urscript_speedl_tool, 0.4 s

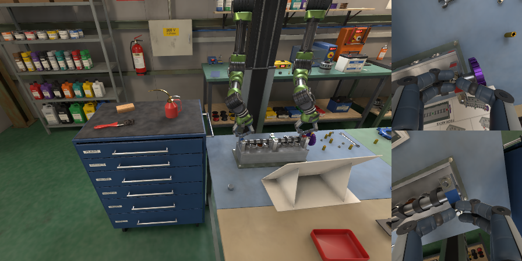R 260 647 897, -1 100 0, -97 -1 23, 1, tips 0 -10 127, 12 7 130, -12 10 130. L 634 647 918, -1 100 0, 94 1 -35, 0, tips 0 7 127, 12 -12 130, -12 -8 130. Base. Camera 802, -1 56 83, 100 2 0

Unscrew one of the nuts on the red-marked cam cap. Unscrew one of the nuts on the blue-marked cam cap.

speedl(in_tool([-0.005, 0.006, 0.003, -0.01, 0.00, -1.88]), a=5) # right
rq_move(254) # right
set_thumb([0.000, 0.000, 0.000]) # right
set_index([0.000, 0.000, 0.000]) # right
set_middle([0.000, 0.000, 0.000]) # right
speedl(in_tool([0.004, -0.006, 0.003, 0.00, 0.00, -1.91]), a=5) # left
rq_move(255) # left
set_thumb([0.000, 0.010, 0.010]) # left
set_index([0.000, -0.008, 0.006]) # left
set_middle([0.000, -0.009, 0.006]) # left
set_base([0.000, 0.000, 0.002])
